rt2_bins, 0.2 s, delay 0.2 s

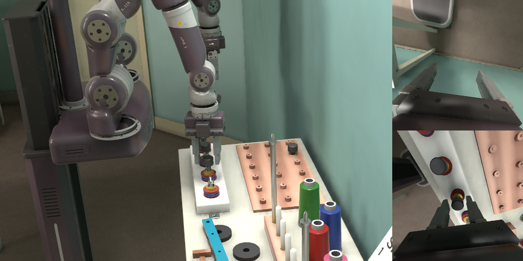R 286 -220 69, -1 0 -100, 97 -23 0, 41. L 357 315 121, 0 0 -100, 0 100 0, 94. Base. Camera 198 -1622 776, 4 91 -41, 99 -8 -7

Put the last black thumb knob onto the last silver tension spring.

0 129 128 131 128 128 186 144 128 128 128 128 128 128 0 128 128 128
